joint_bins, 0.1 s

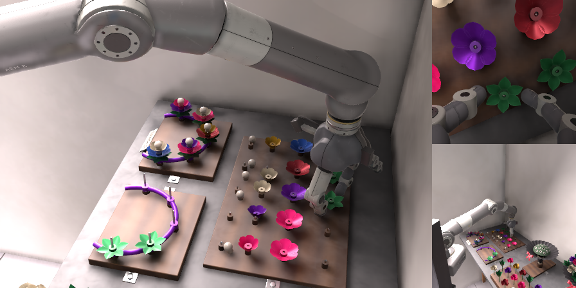R joints 34 70 19 50 -39 72 -53, 732 -322 840, 3 1 -100, 97 25 3, 48, tips 0 -37 176, 30 124 157, 0 34 178, -30 124 157. Torso joints 776. Base. Camera 125 -850 1565, 43 67 -61, 84 -54 0

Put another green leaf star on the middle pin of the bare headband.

128 128 128 128 128 128 128 64 128 126 127 128 127 129 128 130 127 128 127 129 128 128 128 128
